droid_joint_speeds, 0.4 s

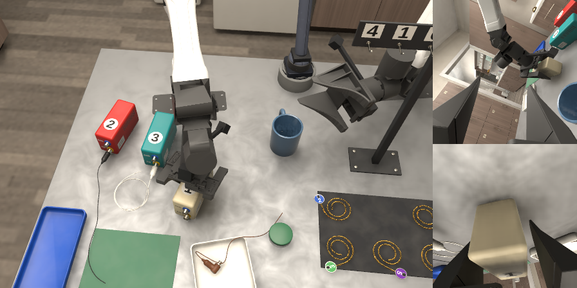R joints 4 -6 132 34 99 28, 328 -287 24, 33 -13 -94, 42 91 2, 75. L joints 50 -7 162 -73 72 103, 221 -40 206, 37 -92 12, -13 -18 -97, 75. Camera 785 -270 850, -57 3 -82, 7 100 -1

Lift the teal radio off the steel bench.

[0.03, -0.13, -0.06, 0.26, 0.00, 0.04, 0.00, 0.00, 0.00, 0.00, 0.00, 0.00, 0.00, 0.00]
